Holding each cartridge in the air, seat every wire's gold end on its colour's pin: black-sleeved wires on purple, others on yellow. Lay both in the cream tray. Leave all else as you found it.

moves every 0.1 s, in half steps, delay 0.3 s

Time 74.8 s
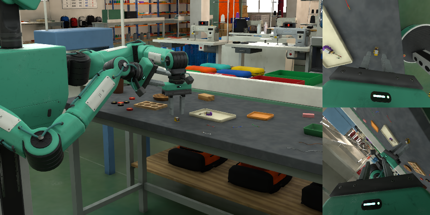C515 R503574622576526560452584525036e415606523 L513617655499600500406499465033e468563736

L497506499500498500467
hold
hold
hold
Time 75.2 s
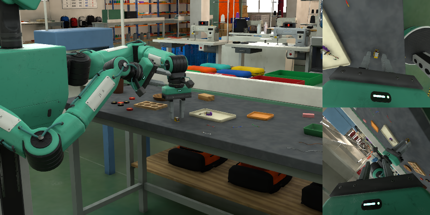C515 R503574622576526560452584525036e415606523 L513621655500600500408500462033e468563736

R496498498497498499500 L498494501
R498498489490496492500 L498478501
R499498479480494484500 L499458498498494501500
R498496468464488471500e494450447 L499440491491470515500
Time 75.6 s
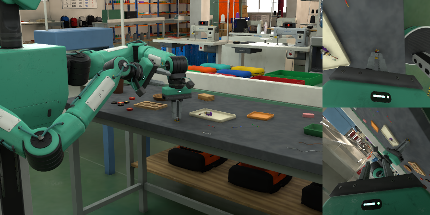C515 R503574622576526560452584525036e415606523 L513622655500600500408500462010e468563736

R499496462449482459500e491430434 L499432484483444533500
R502498458442478454500e488418434 L500436474481430544500
R500498460439478451500e484418439 L503444467484426549500
R501496461444480455500e483422449 L503452465490426554500
